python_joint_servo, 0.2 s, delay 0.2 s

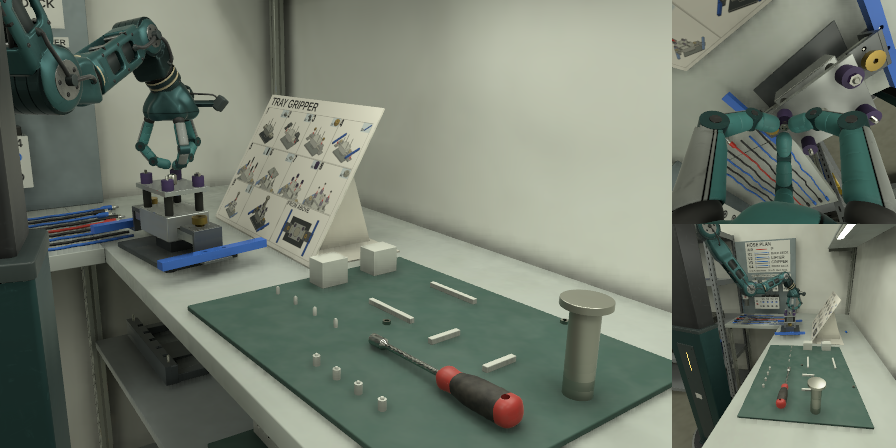R joints 31 25 84 -10 -71 -165, 503 -275 148, 0 -1 -100, -70 72 0, 13, tips 0 -15 137, 13 7 136, -13 8 136. Torso joints 842. Base. Camera -734 -200 361, 92 -29 -26, -30 -95 0
arm.servo_j([0.538, 0.441, 1.473, -0.182, -1.235, -2.884])
arm.gripper.move(0.013)
arm.move_thumb(0.000, -0.015, 0.137)
arm.move_index(0.013, 0.007, 0.136)
arm.move_middle(-0.013, 0.008, 0.136)
torso.move(0.842)
base.move(0.000, 0.000, 0.000)

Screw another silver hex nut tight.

arm.servo_j([0.537, 0.441, 1.472, -0.184, -1.236, -2.882])
arm.gripper.move(0.001)
arm.move_thumb(0.000, -0.007, 0.137)
arm.move_index(0.009, 0.005, 0.137)
arm.move_middle(-0.007, 0.003, 0.136)
